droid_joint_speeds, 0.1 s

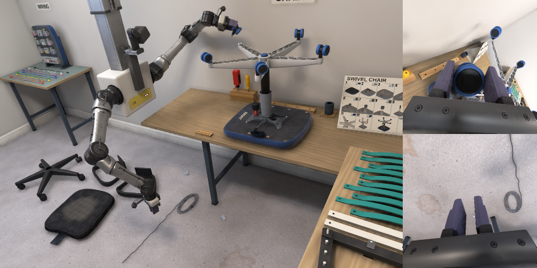R joints 56 56 -105 78 76 -45 -39, 436 -435 395, -1 0 -100, -94 33 1, 18. L joints 148 59 -117 95 62 -74 95, 569 467 1196, 83 42 -36, 55 -62 56, 49. Torso joints 87. Base. Camera 1485 -1271 1640, -51 68 -52, 84 53 -14

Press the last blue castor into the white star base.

[0.00, -0.01, 0.00, -0.02, 0.01, 0.00, -0.01, 0.81, -0.12, -0.11, -0.20, 0.31, -1.07, -0.09, 1.59, 0.59, 0.002, 0.000, 0.000, 0.00]
